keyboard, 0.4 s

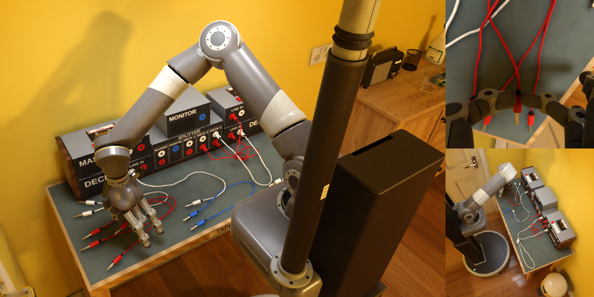R -248 939 781, 5 100 -3, 85 -6 -52, 6, tips 0 -17 157, 30 98 175, 0 11 160, -30 98 174. Camera 996, 3 63 78, 100 -4 0

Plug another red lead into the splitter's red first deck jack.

> d42 r6 w59 e23 j1 x6 thumb 0 5 -4 index 0 -3 1 middle 0 -6 -6 ring 0 -1 2
